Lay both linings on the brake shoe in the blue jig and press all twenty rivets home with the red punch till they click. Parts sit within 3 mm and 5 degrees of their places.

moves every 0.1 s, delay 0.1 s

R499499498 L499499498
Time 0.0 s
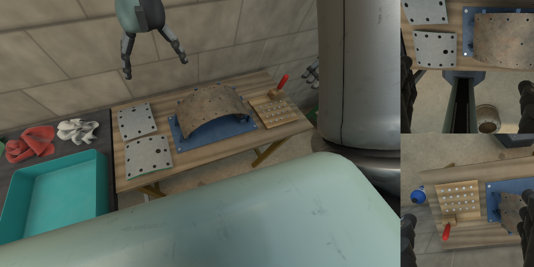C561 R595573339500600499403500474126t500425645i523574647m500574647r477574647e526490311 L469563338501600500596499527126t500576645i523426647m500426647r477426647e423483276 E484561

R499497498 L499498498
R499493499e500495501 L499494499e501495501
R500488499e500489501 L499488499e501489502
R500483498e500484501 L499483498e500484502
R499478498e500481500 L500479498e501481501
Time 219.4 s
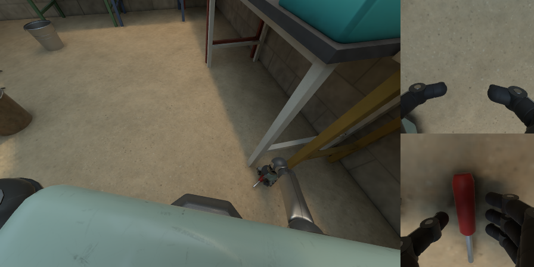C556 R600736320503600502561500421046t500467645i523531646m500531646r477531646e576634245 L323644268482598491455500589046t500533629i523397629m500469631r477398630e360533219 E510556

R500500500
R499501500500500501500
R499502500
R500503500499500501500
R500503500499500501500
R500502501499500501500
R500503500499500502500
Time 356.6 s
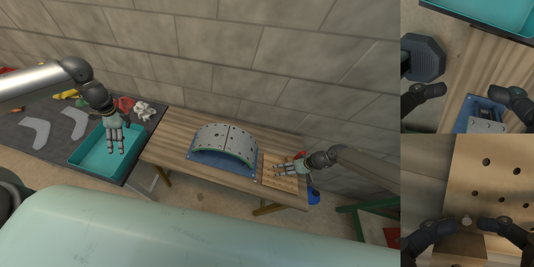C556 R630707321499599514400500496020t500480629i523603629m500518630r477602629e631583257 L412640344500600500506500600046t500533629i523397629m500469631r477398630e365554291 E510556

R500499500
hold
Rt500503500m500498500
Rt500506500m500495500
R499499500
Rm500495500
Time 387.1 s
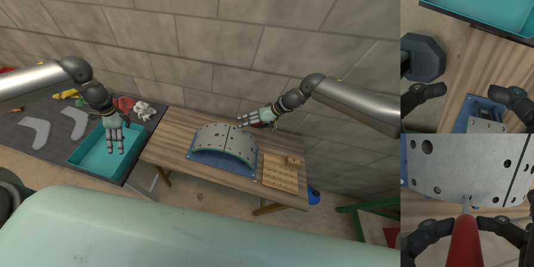C556 R564652361461591511408460502019t500479629i523579645m500516631r477584643e618563286 L412640344500600500506500600046t500533629i523397629m500469631r477398630e365553291 E510556

R494511499500500501500
R494510500
R493511499
R492513497
R492514497500500500500
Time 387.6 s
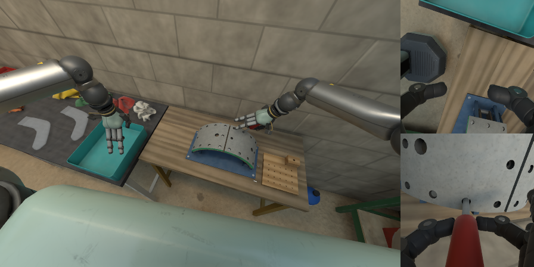C556 R562657362460591512409459502019t500479629i523579645m500516631r477584643e616566287 L412640344500600500506500600046t500533629i523397629m500469631r477398630e365554292 E510556

R494512498
R498505498
R503496498
R505490498
R508486497
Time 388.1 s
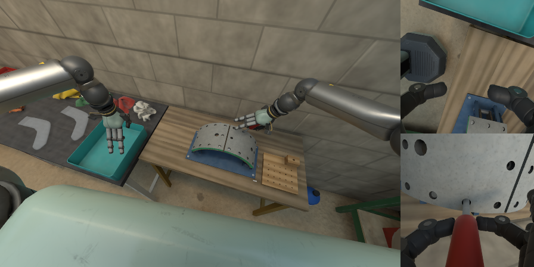C556 R562656361460591511409459502019t500479629i523579645m500516631r477584643e617565286 L412640344500600500506500600046t500533629i523397629m500469631r477398630e365554291 E510556

R514492493502500504500
R521503490503500508500
R530514489503500512500
R534518490504500514500
R529517491504500511500
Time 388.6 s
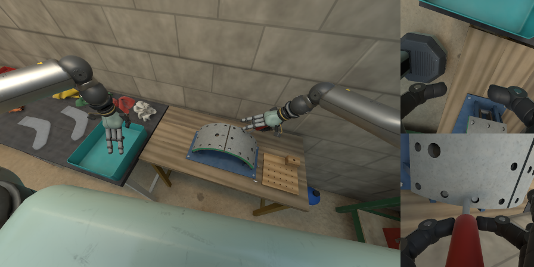C556 R573657358448584515415448501019t500479629i523579645m500516631r477584643e625569277 L412640344500600500506500600046t500533629i523397629m500469631r477398630e365553291 E510556

R519512493503500508500
R508505496502500504500
hold
R499498499
hold
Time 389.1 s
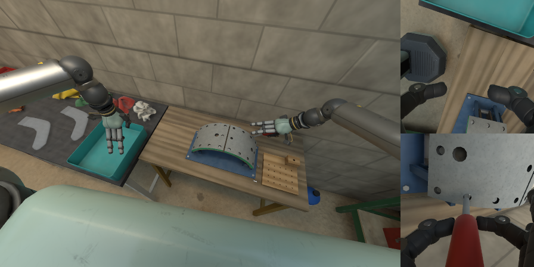C556 R579661355440578518420439498019t500479629i523579645m500516631r477584643e626571273 L412640344500600500506500600046t500533629i523397629m500469631r477398630e365553291 E510556

R500500499
R497504500
R493507501
R491508501
R492508500
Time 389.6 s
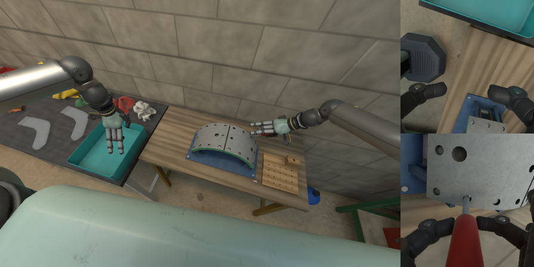C556 R577664356440578518420439498019t500479629i523579645m500516631r477584643e625573274 L412640344500600500506500600046t500533629i523397629m500469631r477398630e365553291 E510556

R491510499
R489511499
R489512499
R491510499
R496503499
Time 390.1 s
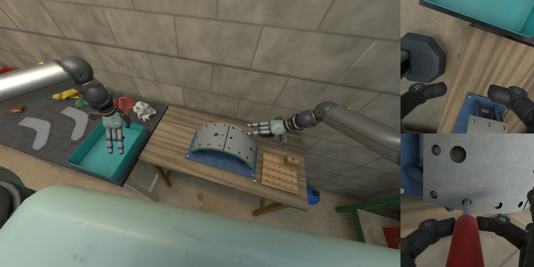C556 R575666358440578519420439499019t500480628i523579645m500516631r477584643e623575277 L411640344500600500506500600046t500533629i523397629m500469631r477398630e365554293 E510556

R502496498
R506491497
R510487496
R518490492499500497500
R527499487498500493500
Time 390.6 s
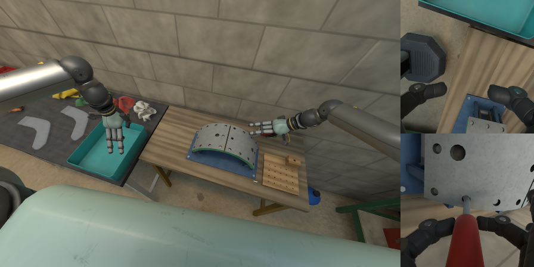C556 R579662355441579518420440499019t500479629i523579645m500516631r477584643e627571272 L412640343500600500506500600046t500533629i523397629m500469631r477398630e366553290 E510556

R539508483496500488500e503488500
R548515481495500483500e502487501
R552518480494500481500
R552518479494500481500
R553518479494500481500
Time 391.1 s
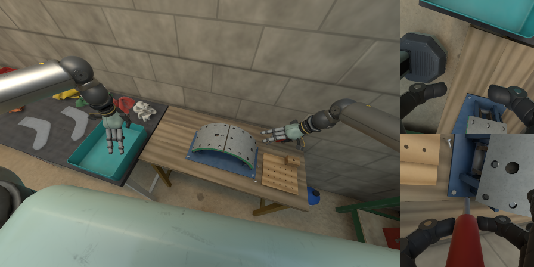C556 R603670346464593510407464503019t500479629i523579645m500516631r477584643e628567272 L412640344500600500506500600046t500533629i523397629m500469631r477398630e365554291 E510556

R552518478495500481500
R551518478495500481500
R546516481495500483500
R533515486496500488500
R519513491498500492500
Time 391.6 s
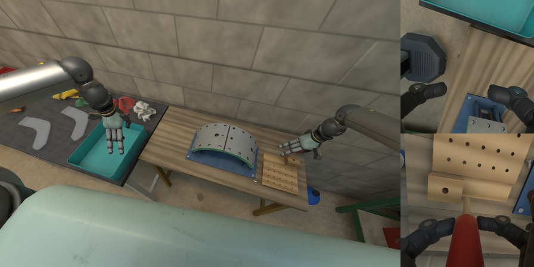C556 R630680336495600501400495504019t500479629i523579645m500516631r477584643e627568273 L412640344500600500506500600046t500533629i523397629m500469631r477398630e365554291 E510556

R507508496499500496500
hold
hold
hold
hold
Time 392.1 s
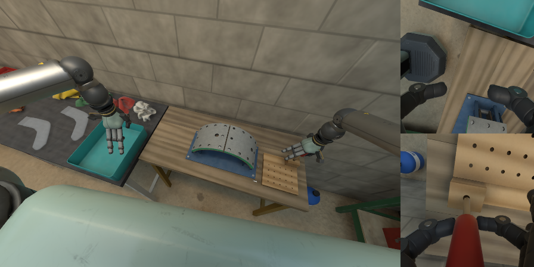C556 R634683334500600499400500504019t500479629i523579645m500516631r477584643e627569273 L412640344500600500506500600046t500533629i523397629m500469631r477398630e365554291 E510556

R489495494501493500500
R477491489501484500500e508489492
R464491483501475501500e509487491
R455494479501468501500
R451499477501466501500
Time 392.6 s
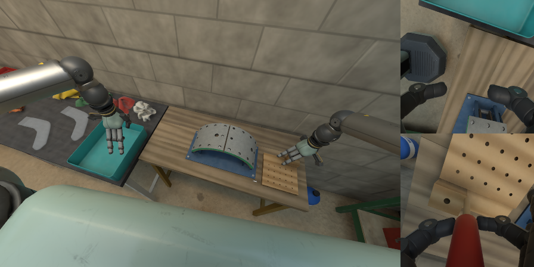C556 R619680328499600501405500470019t500479629i523579645m500516631r477584643e631564268 L412640344500600500506500600046t500533629i523397629m500469631r477398630e365554291 E510556

R450503478501465501500
R451507478500465501500
R451511478500466501500
R452515478501466502500
R454519478501467502500e489508515
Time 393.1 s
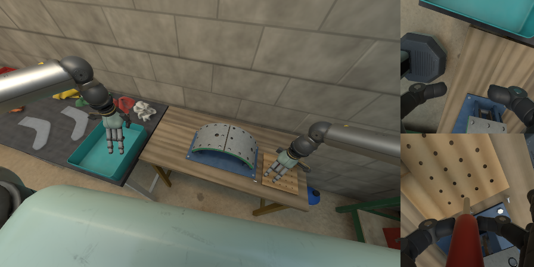C556 R592685316497600501443499418019t500479629i523579645m500516631r477584643e630566269 L412640344500600500506500600046t500533629i523397629m500469631r477398630e365554291 E510556

R463519483501474501500
R474517489501482501500
R486517493500490501500
R495515497
R499509499
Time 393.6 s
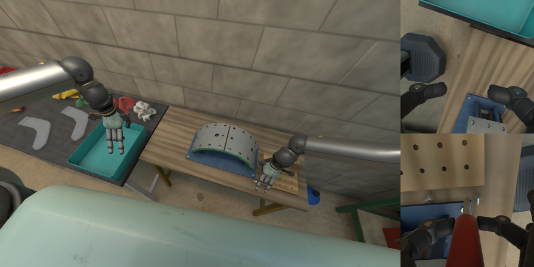C556 R580695311495600500470499405019t500479629i523579645m500516631r477584643e625571275 L412640344500600500506500600046t500533629i523397629m500469631r477398630e365554291 E510556

R501502499
hold
hold
hold
R500501499
R500502499
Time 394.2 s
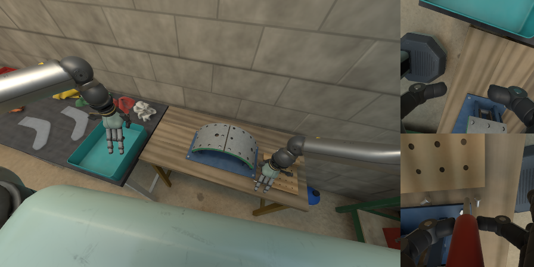C556 R580696311495600500470499405019t500479629i523579645m500516631r477584643e625572275 L412640344500600500506500600046t500533629i523397629m500469631r477398630e365554291 E510556

R500503499
R500502499
R500502499
R501502499
R501503499
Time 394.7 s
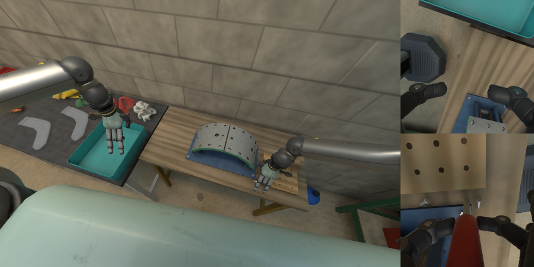C556 R580698311495600500469499405019t500479629i523579645m500516631r477584643e624573275 L412640344500600500506500600046t500533629i523397629m500469631r477398630e365554291 E510556

R500503499
R500502499
R501502499
R501502499
R500502499
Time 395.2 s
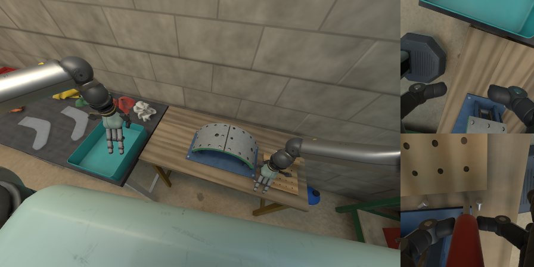C556 R580700311495600500469499405019t500480629i523579645m500516631r477584643e624574276 L412640344500600500506500600046t500533629i523397629m500469631r477398630e365554291 E510556

R500499499
hold
hold
hold
hold
hold
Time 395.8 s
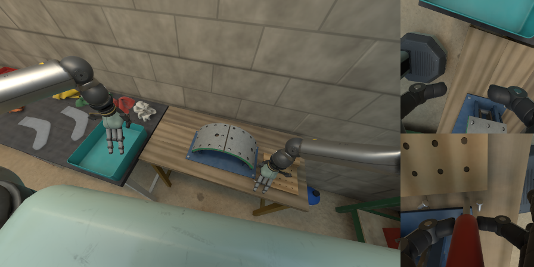C556 R580700311495600500469499405019t500479629i523579645m500516631r477584643e624574276 L412640344500600500506500600046t500533629i523397629m500469631r477398630e365554291 E510556

R498499497
R495498496
R494498496
R495498495
R496499494
R496499494
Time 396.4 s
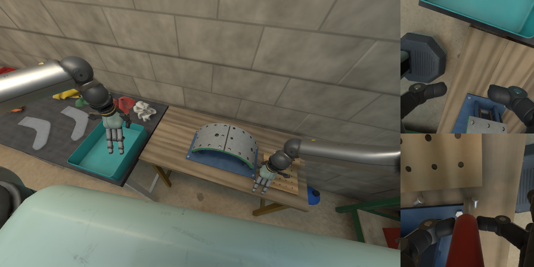C556 R577699310495600500469499405019t500479629i523579645m500516631r477584643e624574275 L412640344500600500506500600046t500533629i523397629m500469631r477398630e365554291 E510556

R497499494
R498499493
R498500492
R497500492
R497499493
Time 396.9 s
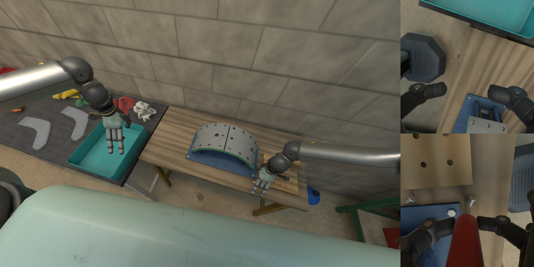C556 R576699307495600500469499405019t500479629i523579645m500516631r477584643e624575275 L412640344500600500506500600046t500533629i523397629m500469631r477398630e365554291 E510556

R497499494
hold
hold
hold
R498499497
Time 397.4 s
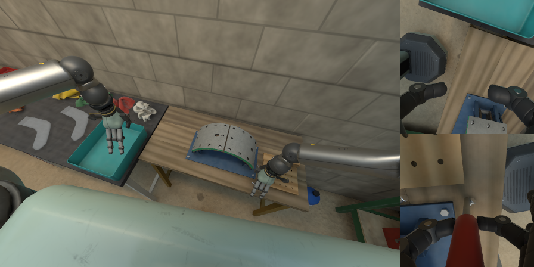C556 R575699305495600500469499405019t500479629i523579645m500516631r477584643e624575274 L412640344500600500506500600046t500533629i523397629m500469631r477398630e365554291 E510556

R496499495
R495499495
R495499495
R494499496
R494499497
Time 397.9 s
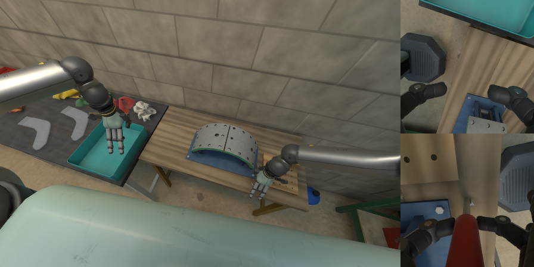C556 R572699303495600500469499405019t500479629i523579645m500516631r477584643e624576275 L412640344500600500506500600046t500533629i523397629m500469631r477398630e365554291 E510556

R495498497
R498497498
R504489501
R511482507
R520484517
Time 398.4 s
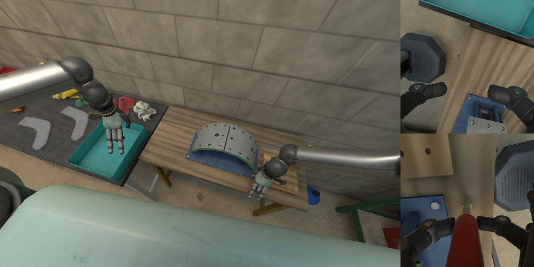C556 R572696303495600500469499405019t500479629i523579645m500516631r477584643e625573274 L412640344500600500506500600046t500533629i523397629m500469631r477398630e366554291 E510556

R526492527
R525497535e495493510
R522498538e491495514
R518499540e487498517
R515500539
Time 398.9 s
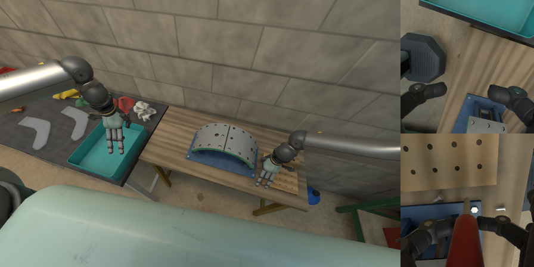C556 R584693320494600500469499405019t500479629i523579645m500516631r477584643e623570278 L412640344500600500506500600046t500533629i523397629m500469631r477398630e365554291 E510556

R511504530501500499500
R507508517
R504511507
R502512502
R500508499
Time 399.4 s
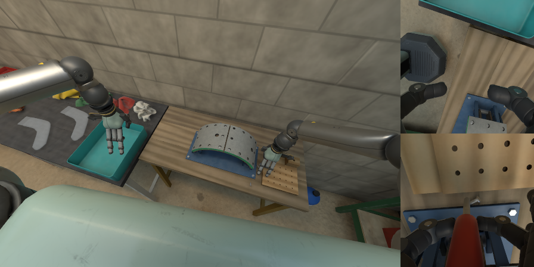C556 R588698332495600501470499405019t500479629i523579645m500516631r477584643e617574283 L412640344500600500506500600046t500533629i523397629m500469631r477398630e365554291 E510556

R500502499
hold
hold
R499499496
R498499493
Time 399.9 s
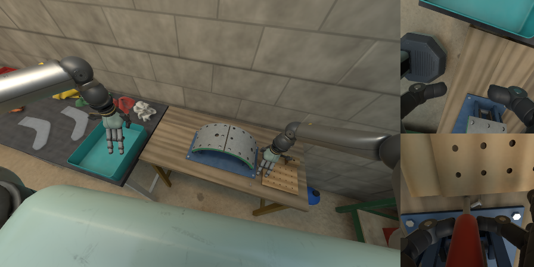C556 R588699332495600501470499405019t500479629i523579645m500516631r477584643e617574283 L412640344500600500506500600046t500533629i523397629m500469631r477398630e365554291 E510556

R497499492
R496499492
R496499492
R497499492
R497499492
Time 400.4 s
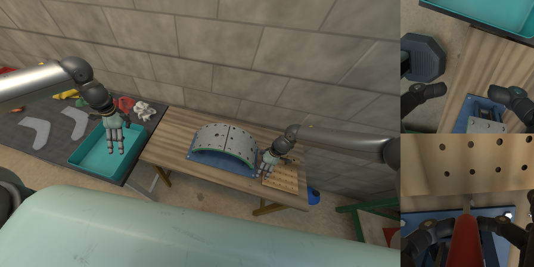C556 R586699328495600501469500405019t500479629i523579645m500516631r477584643e619574282 L412640344500600500506500600046t500533629i523397629m500469631r477398630e365554291 E510556

R497500492
R498499492
R498499492
R498499492
R498499492
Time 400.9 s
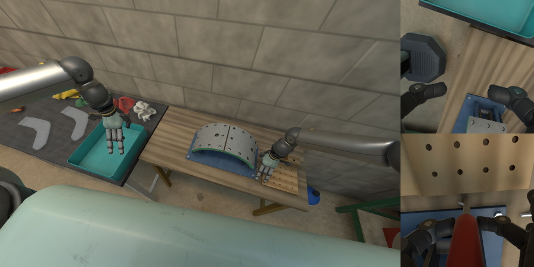C556 R585699324495600501469499405019t500479629i523579645m500516631r477584643e620574280 L412640344500600500506500600046t500533629i523397629m500469631r477398630e365554291 E510556

R498499492
R498499492
R498499492
R498499492
hold
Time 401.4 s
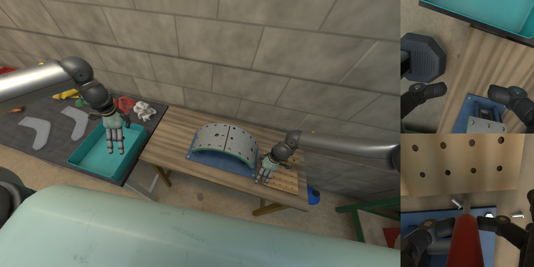C556 R583699321495600501469499405019t500479629i523579645m500516631r477584643e622574278 L412640344500600500506500600046t500533629i523397629m500469631r477398630e365554291 E510556

hold
hold
R501492501
R501485505
R503488513
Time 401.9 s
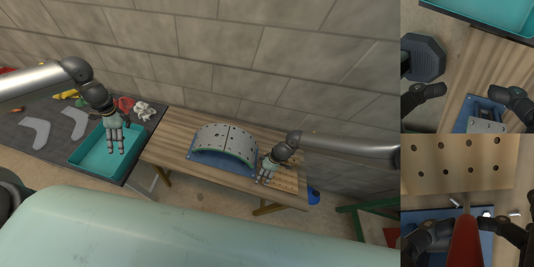C556 R583696322495600501469500405019t500479629i523579645m500516631r477584643e622573278 L412640344500600500506500600046t500533629i523397629m500469631r477398630e365554291 E510556

R504496519
R503502519e487500515
R503505515e489502511
R502507507e492506506
R501508498e495506503
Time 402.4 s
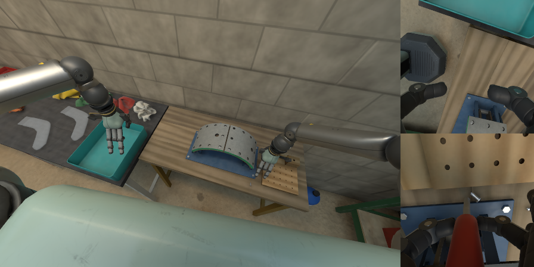C556 R585698330495600501469499405019t500479629i523579645m500516631r477584643e618573283 L412641344500600500506500600046t500533629i523397629m500469631r477398630e365554291 E510556

R501505494
R501502492
R501500492
R501499493
R501499493
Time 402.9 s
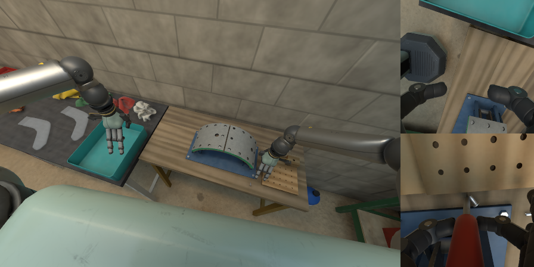C556 R585700327495600501469499405019t500479629i523579645m500516631r477584643e619574282 L412640344500600500506500600046t500533629i523397629m500469631r477398630e365554291 E510556

R501499493
R501499495
hold
hold
hold
